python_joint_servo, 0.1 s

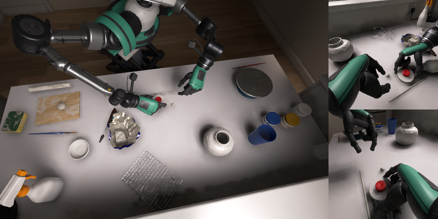R joints 53 127 -56 136 -2 23 140, 421 -281 15, -4 64 -77, 100 6 0, 43, tips 15 8 124, 15 87 125, 6 44 71, -10 40 63, -21 39 57. L joints 93 3 -56 84 82 -74 26, 493 -203 91, -48 -29 -83, -56 83 4, 15, tips 15 -26 124, 15 -67 125, 6 -44 75, -10 -40 66, -22 -39 60. Torso joints 64. Camera 650 -579 708, -23 36 -90, 82 57 2
right.servo_j([0.932, 2.225, -0.985, 2.372, -0.038, 0.398, 2.443])
right.gripper.move(0.043)
right.move_thumb(0.015, 0.008, 0.124)
right.move_index(0.015, 0.087, 0.125)
right.move_middle(0.006, 0.044, 0.071)
right.move_ring(-0.010, 0.040, 0.063)
right.move_little(-0.021, 0.039, 0.057)
left.servo_j([1.617, 0.057, -0.985, 1.469, 1.437, -1.296, 0.460])
left.gripper.move(0.015)
left.move_thumb(0.015, -0.026, 0.124)
left.move_index(0.015, -0.067, 0.125)
left.move_middle(0.006, -0.044, 0.075)
left.move_ring(-0.010, -0.040, 0.066)
left.move_little(-0.022, -0.039, 0.060)
torso.move(0.064)

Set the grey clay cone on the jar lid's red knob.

right.servo_j([0.930, 2.257, -0.948, 2.372, -0.023, 0.424, 2.470])
right.gripper.move(0.028)
right.move_thumb(0.015, 0.017, 0.124)
right.move_index(0.016, 0.078, 0.125)
right.move_middle(0.006, 0.044, 0.068)
right.move_ring(-0.010, 0.040, 0.060)
right.move_little(-0.021, 0.039, 0.055)
left.move_index(0.015, -0.068, 0.125)
left.move_middle(0.005, -0.043, 0.074)
left.move_ring(-0.010, -0.040, 0.067)
left.move_little(-0.021, -0.039, 0.060)
